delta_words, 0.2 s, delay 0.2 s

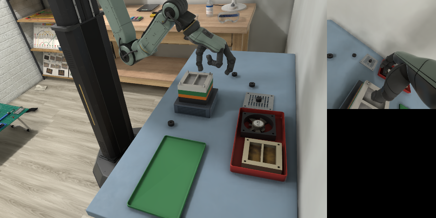R 139 452 837, 2 100 1, 92 -2 -38, 85, tips 19 6 148, 31 111 150, 8 108 150, -13 48 80. Camera 623, -7 60 80, 99 12 0

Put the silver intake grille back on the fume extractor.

R right 110 down 18 near 7 tipleft 1 close 32t500518500i500485500m500482500r500501500
